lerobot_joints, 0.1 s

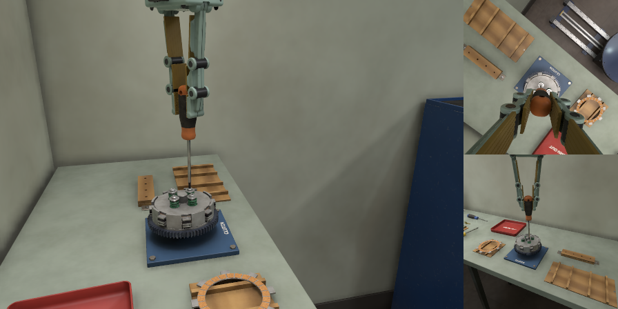R joints 3 32 99 0 48 106, 796 -43 269, 0 0 -100, -94 33 0, 31. Torso joints 153. Base. Camera 429 524 395, 42 -85 -32, -90 -44 0
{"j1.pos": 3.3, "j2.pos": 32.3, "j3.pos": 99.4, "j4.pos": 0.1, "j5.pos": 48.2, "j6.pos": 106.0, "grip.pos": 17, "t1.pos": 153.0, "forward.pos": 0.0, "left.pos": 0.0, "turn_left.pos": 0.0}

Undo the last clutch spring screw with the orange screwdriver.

{"j1.pos": 3.3, "j2.pos": 32.4, "j3.pos": 99.3, "j4.pos": 0.1, "j5.pos": 48.2, "j6.pos": 86.1, "grip.pos": 12, "t1.pos": 152.9, "forward.pos": 0.0, "left.pos": 0.0, "turn_left.pos": 0.0}
